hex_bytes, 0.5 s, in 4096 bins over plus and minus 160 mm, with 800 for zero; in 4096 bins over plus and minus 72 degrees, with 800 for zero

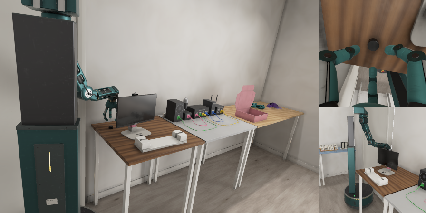R -323 544 1443, 0 100 0, 34 0 -94, 57, tips 0 -38 152, 32 18 151, -31 18 151. Base. Camera 1408, 3 27 96, 99 -11 0

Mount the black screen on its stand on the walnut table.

7FA7F683E7FB7FB8019798007B181587883F82678783F826800800800
